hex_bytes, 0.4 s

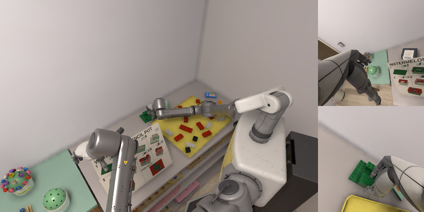R -74 1086 1055, 1 100 0, -52 0 85, 14, tips 15 29 134, 16 70 135, 7 49 67, -11 47 60. L -261 675 409, 0 100 0, 91 0 -41, 104, tips 9 10 133, 25 -112 135, 6 -113 135, -11 -113 131. Base. Camera 1913, -1 68 73, 100 1 0

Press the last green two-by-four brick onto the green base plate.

8027FB831800800800FFF7DA8008008037FB7F28008008008008008008037FB802800800800000800800800800800800800800800800800800800800800
